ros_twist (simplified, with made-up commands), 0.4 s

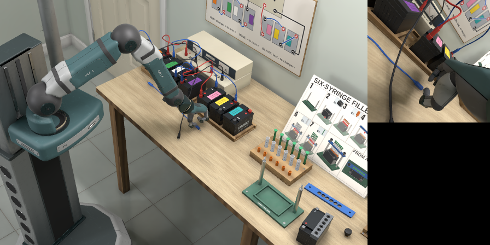R 351 521 808, 14 -1 -99, 34 94 3, 12, tips 17 28 106, 18 66 108, 6 44 74. Base. Camera 1152 -749 2226, -42 60 -68, 81 58 2

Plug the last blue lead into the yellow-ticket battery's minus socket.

twist: {linear: {x: -0.018, y: 0.008, z: -0.050}, angular: {x: 0.00, y: 0.00, z: 0.05}}
gripper: {position: 0.008}
thumb: {thumb_x: 0.000, thumb_y: 0.003, thumb_z: 0.000}
index: {index_x: 0.000, index_y: -0.003, index_z: 0.000}
middle: {middle_x: -0.002, middle_y: 0.002, middle_z: 0.000}
cmd_vel: {linear: {x: 0.000, y: 0.000}, angular: {z: 0.000}}
